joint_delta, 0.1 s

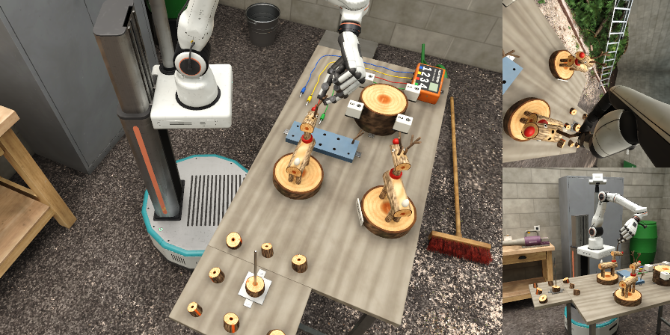R joints 3 12 101 -78 97 15, 490 -207 1177, -64 -33 -69, 59 -78 -18, 0, tips 19 56 176, 24 78 178, 10 65 89, -14 61 80, -31 60 72. Torso joints 595. Base. Camera 244 -1112 2026, 1 60 -80, 100 -2 0

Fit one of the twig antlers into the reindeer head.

R490478529495485530500t502509497i501492497m500499501r500500500l501500500 B500500500
